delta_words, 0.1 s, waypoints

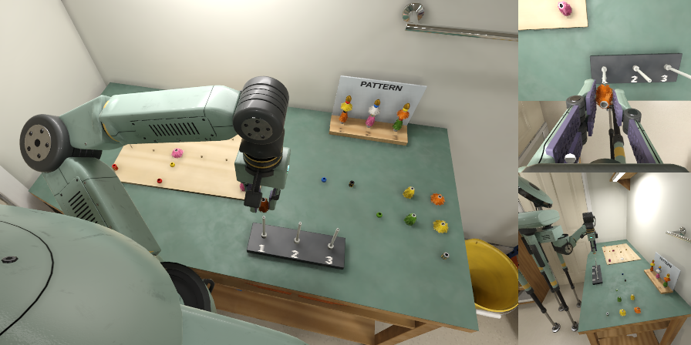R -3 547 315, 0 100 0, 97 0 -22, 21. Base. Camera 738, -2 82 57, 100 2 0

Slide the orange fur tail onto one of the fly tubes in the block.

R down 25 close 21 B499500500
